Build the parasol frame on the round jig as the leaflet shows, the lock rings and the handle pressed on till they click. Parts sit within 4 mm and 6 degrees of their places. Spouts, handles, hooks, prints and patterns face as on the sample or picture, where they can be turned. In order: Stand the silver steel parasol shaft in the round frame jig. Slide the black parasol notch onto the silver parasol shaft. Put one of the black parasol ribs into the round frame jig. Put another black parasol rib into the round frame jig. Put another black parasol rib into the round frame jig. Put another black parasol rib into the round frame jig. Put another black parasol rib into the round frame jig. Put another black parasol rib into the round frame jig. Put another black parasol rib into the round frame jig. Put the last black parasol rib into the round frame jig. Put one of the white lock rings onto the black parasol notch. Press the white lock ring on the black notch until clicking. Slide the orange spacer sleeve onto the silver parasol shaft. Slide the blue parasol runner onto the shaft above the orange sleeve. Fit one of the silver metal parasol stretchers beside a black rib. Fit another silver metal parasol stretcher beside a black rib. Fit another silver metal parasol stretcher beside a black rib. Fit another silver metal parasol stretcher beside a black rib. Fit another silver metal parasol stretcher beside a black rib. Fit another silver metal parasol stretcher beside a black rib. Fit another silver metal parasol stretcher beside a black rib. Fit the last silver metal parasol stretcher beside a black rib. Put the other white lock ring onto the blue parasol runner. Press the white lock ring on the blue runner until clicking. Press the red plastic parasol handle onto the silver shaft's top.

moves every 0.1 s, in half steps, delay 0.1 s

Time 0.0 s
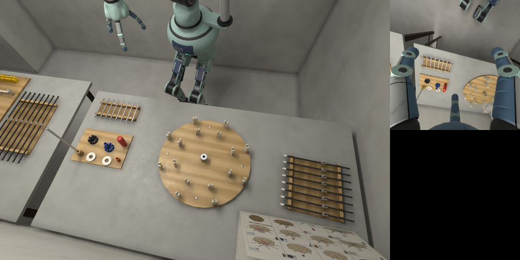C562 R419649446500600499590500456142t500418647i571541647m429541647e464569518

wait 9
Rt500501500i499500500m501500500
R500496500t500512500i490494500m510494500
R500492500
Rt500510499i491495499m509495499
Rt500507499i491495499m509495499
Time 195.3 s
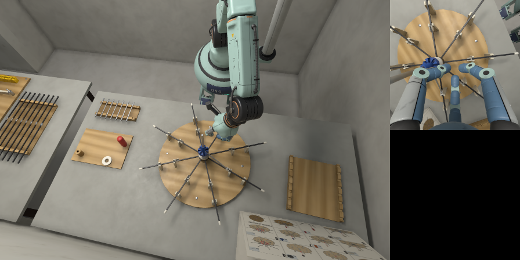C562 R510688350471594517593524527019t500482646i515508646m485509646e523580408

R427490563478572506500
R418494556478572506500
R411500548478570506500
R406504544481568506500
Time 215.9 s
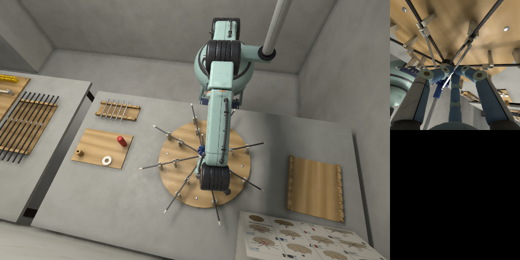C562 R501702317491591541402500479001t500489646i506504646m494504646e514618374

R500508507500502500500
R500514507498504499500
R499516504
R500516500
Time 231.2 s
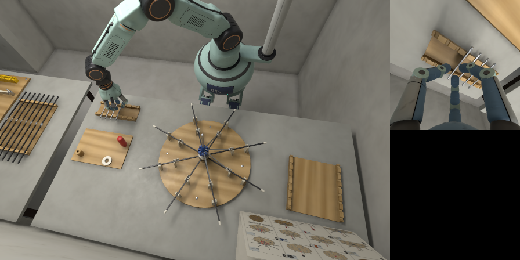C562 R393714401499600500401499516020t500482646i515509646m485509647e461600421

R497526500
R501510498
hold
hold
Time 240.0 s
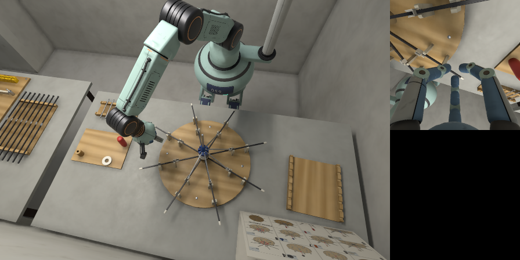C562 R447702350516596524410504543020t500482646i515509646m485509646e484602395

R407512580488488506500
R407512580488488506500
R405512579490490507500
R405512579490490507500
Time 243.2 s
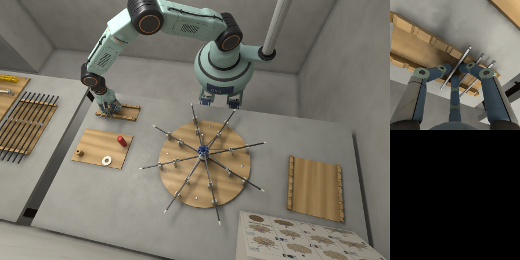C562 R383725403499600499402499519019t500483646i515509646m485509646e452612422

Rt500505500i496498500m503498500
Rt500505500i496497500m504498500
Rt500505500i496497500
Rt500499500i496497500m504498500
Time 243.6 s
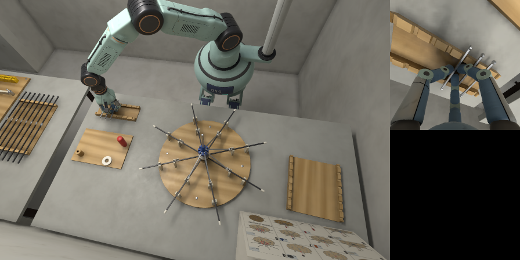C562 R383725403499600499402499519009t500488647i511506647m488507646e452612422

Rt500499499i495497499m504498500
Ri495496499m499500500
Rt500505498i498498498m502498498
Rt500509496i495497496m506496496
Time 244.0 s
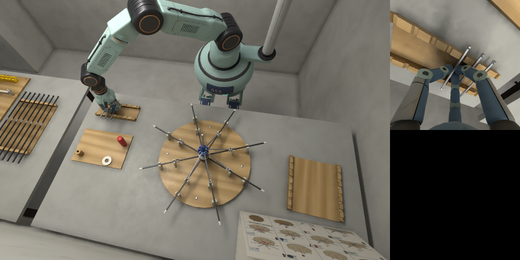C562 R383725403499600499402499519006t500487647i507504647m491506646e452612422

Rt500512495i492494494m510494494
hold
R500496500i492493495m507494496
R500478500t500509496i492492495
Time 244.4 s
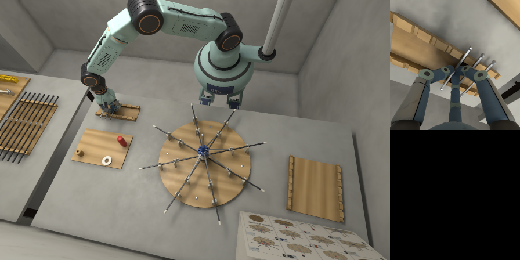C562 R383725403499600499402499519002t500490646i506505646m493505645e452612422

R503456500
R510440497498500499500
R524436491497498498500
R557446475494494498500
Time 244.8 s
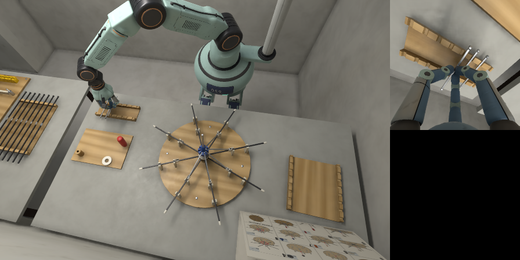C562 R384717403499600499402499519002t500489647i506505646m493505645e455607423

R589462462490490497500
R608474456488488496500i494492494m506493495
R612480454487488498500
R613482453487490498500
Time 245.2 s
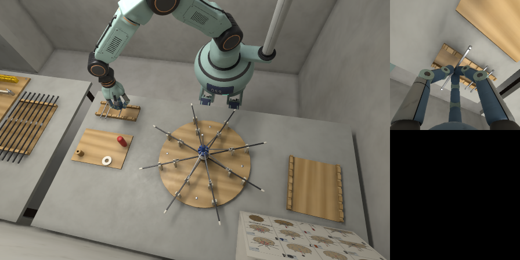C562 R404707394500600491401502511002t500489647i506504646m493504645e468594422

R613484453487490498500
R615484451485488496500
R613484453485488496500
R613484453487488498500t500510495i494492496m505494496
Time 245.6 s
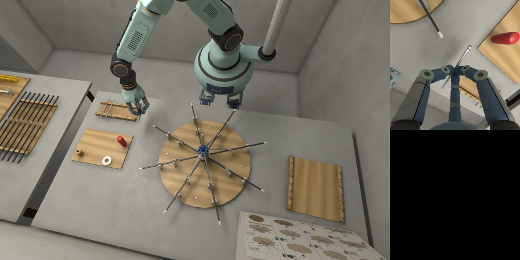C562 R429704384502598481400503503002t500489647i506504645m493504645e483584421

R613484453487488498500
R613484453486488499500
R613484453484488498500
R613484453484490498500
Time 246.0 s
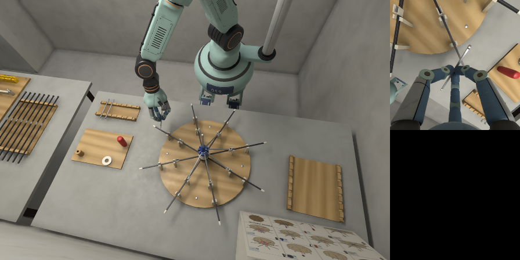C562 R454700373504596471400503494002t500489647i506504646m493504645e498577423

R615484451486490499500
R612484452486488499500
R610488450486488499500i495492496m504493497
R599498452487490500500
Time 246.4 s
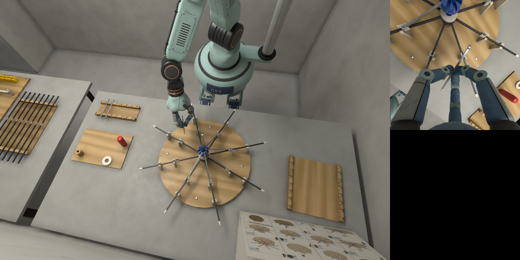C562 R479697362507592462401501485002t500489647i506504646m493504645e510572427

R584512456488492499500
R549524465
R521532476496498499500
R504522488
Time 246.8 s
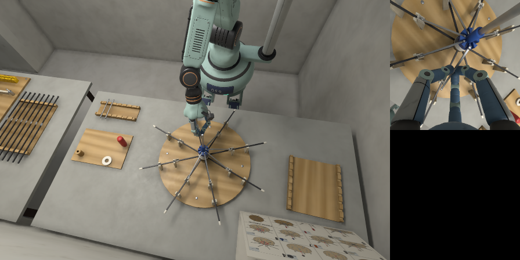C562 R494700354508590457402500481002t500489647i506504646m493504645e513573426

hold
R498500499500500500500
hold
hold
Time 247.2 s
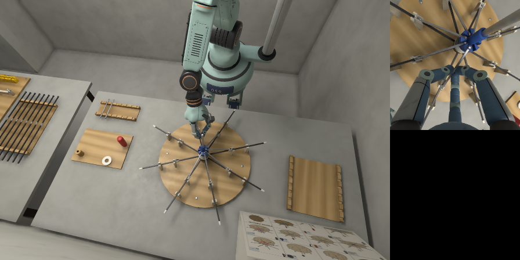C562 R494702353508590456402500481002t500489647i506504646m493504645e512574423

Rt500511494i496492496
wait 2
R500502497
R499504494498500499500
R500508493497502500500m504492496
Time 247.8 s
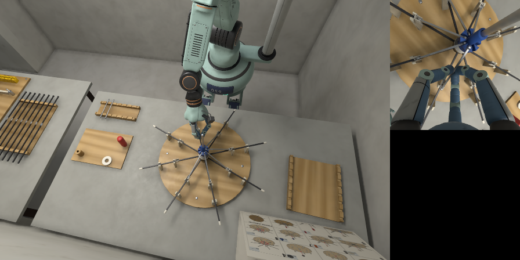C562 R494702353508590456402500481002t500489647i506504646m493504645e512574422

R500514493497502500500
R501516496
R500516497t500510495i491494494m508496495
R500512500
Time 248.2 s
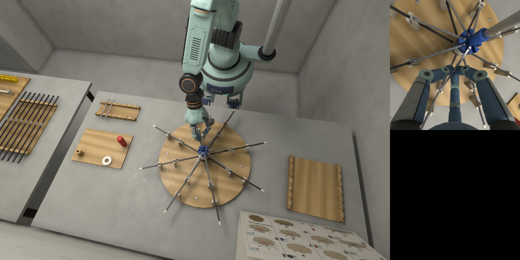C562 R494705351508589455402500482002t500489647i506504646m493504645e511575419

R500508500
R500504500
R500502500
hold
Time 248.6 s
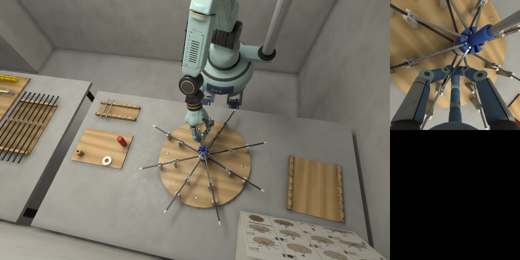C562 R494707351508589455402500482002t500489647i506504646m494505645e510576418

hold
Rt500507497i493495496m505496497
Rt500502499i498498499m502499499
Rt500499500i501501500m499501500
Rt500497500i503501500m497502500
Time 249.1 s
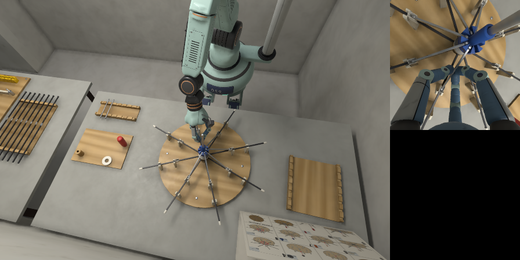C562 R494707351508589455402500482002t500489647i506505646m493505645e510576418

Rt500495500i504502500m496502500
Rt500494499i508504500m495502500
Rt500497499i507503500m495502501
hold
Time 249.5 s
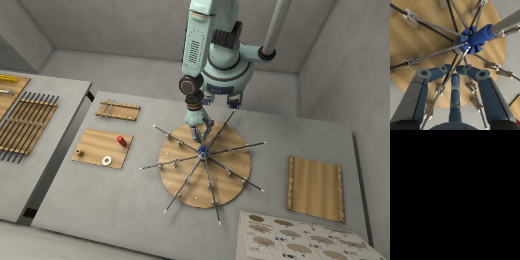C562 R494707351508589455402500482012t500483647i510507646m489507645e510576418

R500496503m497501501
R498480509i501500501
R496462519
R483454530501500498500
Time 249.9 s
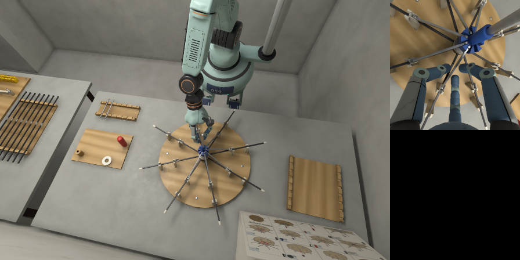C562 R494705352508589455402500482019t500482646i515509646m486508646e511575420

R465458536504502498500
R431478541508506499500
R401500545513508500500
R385512546516510499500
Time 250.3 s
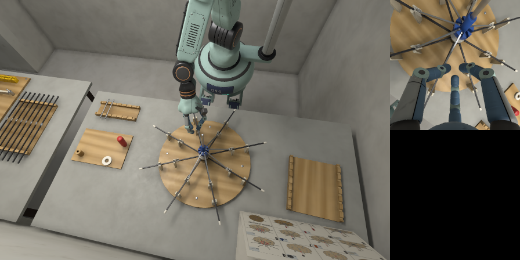C562 R486697360508590457401501484019t500482646i515509647m485508646e513572428

R379516547516510499500
R379516547516510499500
R378516545516512499500
R381516545514512501500
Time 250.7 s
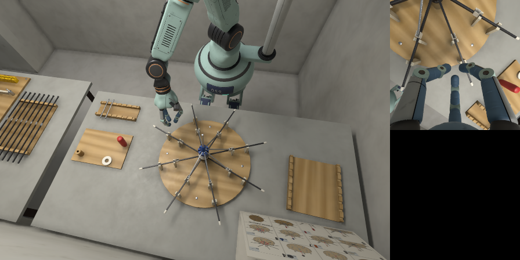C562 R460700370507594466400504491019t500482646i515509647m485508646e502575424

R379518547516512502500
R379518547516512502500
R381516545515510504500
R378516545515510504500
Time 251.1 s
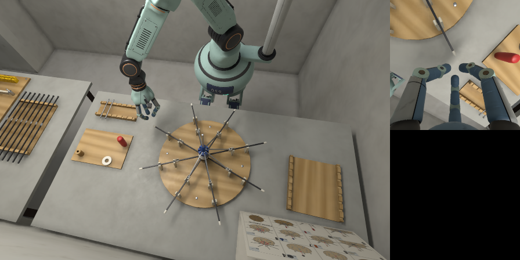C562 R434703381505597476400505500019t500482646i515509647m485509646e487581422

R379516547513512502500
R381518545513512502500
R378518545515512504500
R379518544515510504500
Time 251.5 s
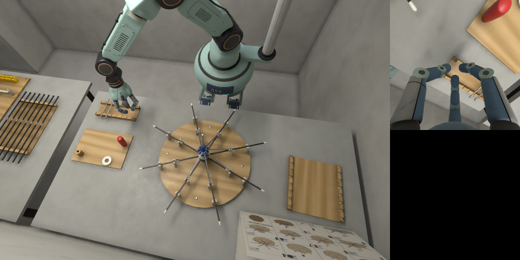C562 R408706392502599486400504509019t500482646i515509647m485509646e471591422

R385520543515510504500
R397530540512510504500
R415540533509508504500
R451544518506504502500
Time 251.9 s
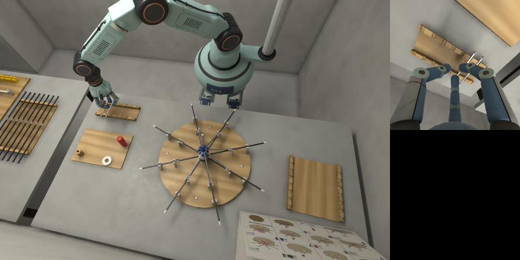C562 R383711402500600497401501517019t500482646i515509647m485509646e456605424

R481544506503502502500
R497528498
hold
hold
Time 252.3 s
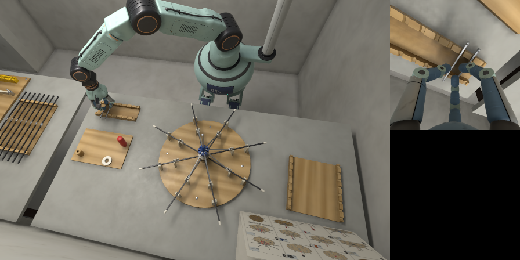C562 R377719405499600500402499519019t500482646i515509647m485509646e450613424

hold
hold
R500506500
R500512500
R500520500
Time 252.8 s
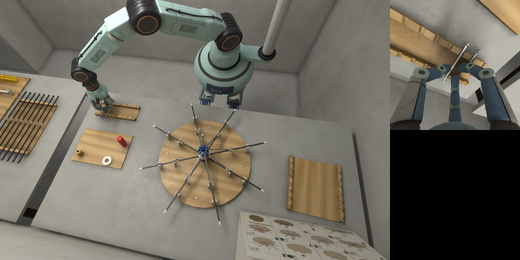C562 R377720405499600500402499519019t500482646i515509647m485509646e450614424

R498526499
R500522500
R500514500
R501506498
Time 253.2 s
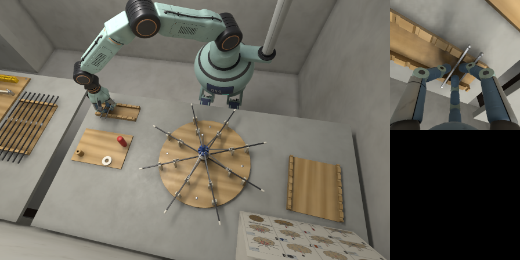C562 R377724405499600500402499519019t500482646i515509647m485509646e449616423

hold
R500500500
hold
Rt500504500i495497499m504498500
hold
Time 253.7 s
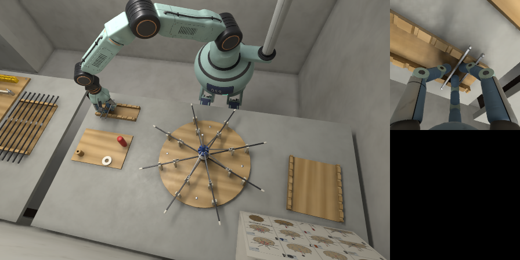C562 R377725405499600499402499519019t500482646i515509647m485508646e448616423

Rt500504500i495497500m504498500
Rt500504500i496498500m504498500
Rt500504500i496498500m504498500
Rt500502500i495497500m504497500
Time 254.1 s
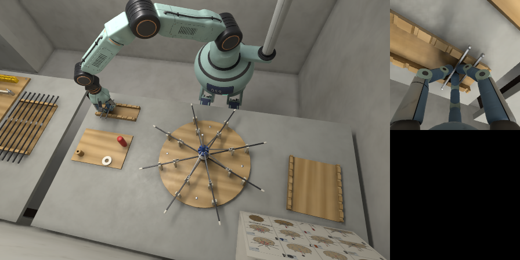C562 R377725405499600499402499519009t500487646i510506647m489506646e448616423

Rt500499500i500499500m504497500
Rm505497500
Rt500503499i497498498m502498498
Rt500507498i492495496m505496496
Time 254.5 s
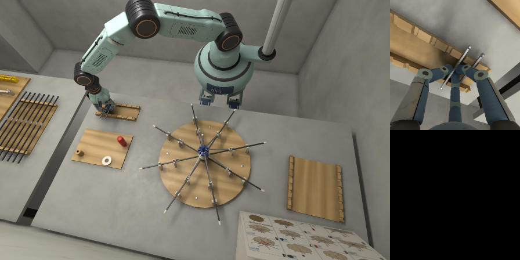C562 R377725405499600499402499519005t500486647i509505647m493505647e448616423

Rt500510495i488493493m509494493
Rt500510495i489493493m510493493
R500496500i490493494
R500478500
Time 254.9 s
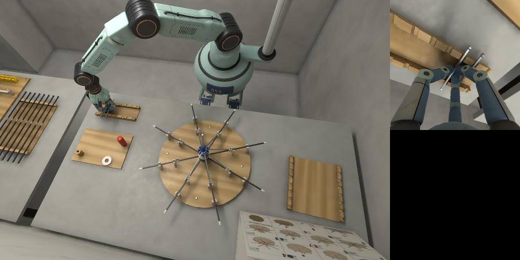C562 R377725405499600499402499519001t500489646i506504646m494504646e448616423

R501458498i489493494m509494494
R509440494500496500500
R521436486500488497500m510494494
R547446465500472493500
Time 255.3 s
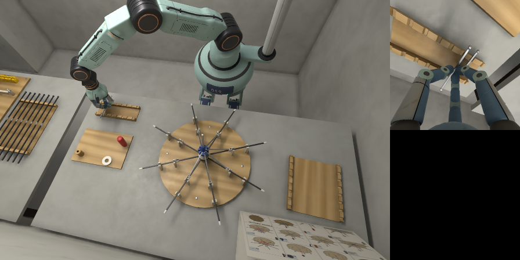C562 R377717404499600499402499518001t500489646i506504646m494504646e451612423

R574462446503458490500
R588474434501450488500
R592482432500448487500
R592486432498448486500
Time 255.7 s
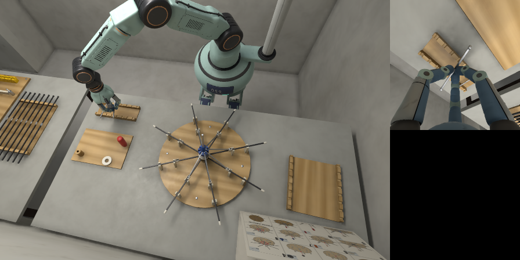C562 R394707392506600501401506485001t500489646i506504646m494504646e460603419

R593486430496448485500
R592486432496448485500
R593486433495448484500
R592484432492448484500
